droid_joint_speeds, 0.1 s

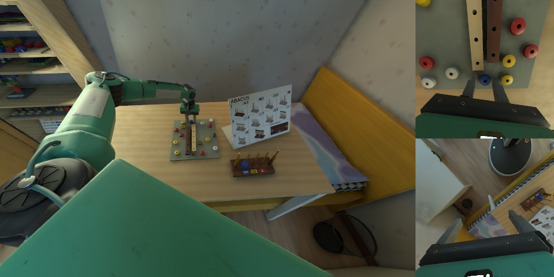R joints 7 113 20 120 -56 100 -144, 376 -418 463, 0 0 -100, 0 100 0, 110. L joints 83 49 -110 72 93 -65 43, 660 429 27, -1 1 -100, -34 94 1, 37. Torso joints 673. Base. Head 27 51. Camera 123 34 658, 56 29 -78, 45 -89 0

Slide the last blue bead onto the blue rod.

[0.00, 0.00, 0.00, 0.00, 0.00, 0.00, 0.00, 0.00, -0.01, 0.00, 0.00, -0.01, 0.00, 0.01, 0.00, 0.67, 0.000, 0.000, 0.000, 0.00, 0.00, 0.00]
